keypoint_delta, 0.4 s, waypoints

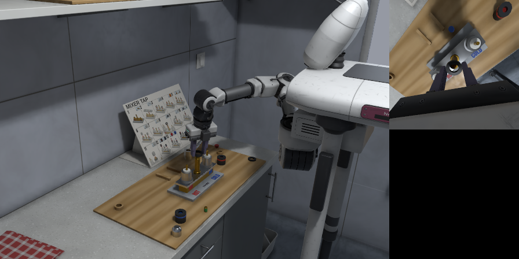R 31 643 1311, -8 99 15, 89 0 46, 36. Base. Camera 801, 1 39 92, 100 -3 0

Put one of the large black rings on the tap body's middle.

R498506500534500519470500485
